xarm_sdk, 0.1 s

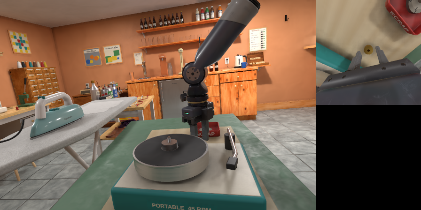R 541 57 49, 0 -1 -100, -34 -94 1, 45. Base. Camera 350 627 303, 50 -84 -20, -86 -49 -12
arm.set_servo_cartesian([541.5, 57.1, 49.5, 179.6, -0.1, -20.1])
arm.set_gripper_position(344)
base.move(0.0, 0.0, 0.0)

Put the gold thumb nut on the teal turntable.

arm.set_servo_cartesian([541.4, 57.1, 43.9, 179.6, -0.1, -13.3])
base.move(-0.1, 0.0, 0.0)
